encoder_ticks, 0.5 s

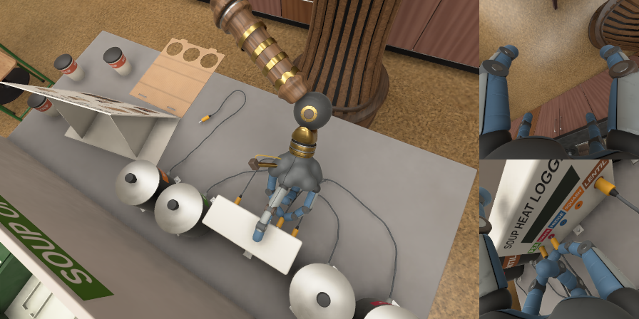R joints 15 72 -107 68 27 -54 -81, 946 -18 71, 73 -3 -69, -66 24 -71, 95, tips 0 -141 158, 10 1 176, 0 -26 113, -10 1 176. L joints 3 103 81 117 -105 -92 -32, 337 681 422, 0 0 -100, 0 -100 0, 195, tips 0 110 179, 110 0 179, 0 -110 179, -110 0 179. Torso joints 420. Base. Camera 1053 27 762, -29 -28 -91, -34 92 -18
2219,2868,834,2820,2356,1439,1123,95,0,-141,158,10,1,176,0,-26,113,-10,1,176,2085,3220,2973,3379,850,1004,1689,195,0,110,179,110,0,179,0,-110,179,-110,0,179,420,0,0,2048

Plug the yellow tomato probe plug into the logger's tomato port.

2207,2869,840,2782,2371,1461,1103,96,0,-141,158,-6,0,166,0,-26,113,4,0,167,2084,3219,2974,3378,850,1004,1691,195,0,110,179,110,0,179,0,-110,179,-110,0,179,420,0,0,2048
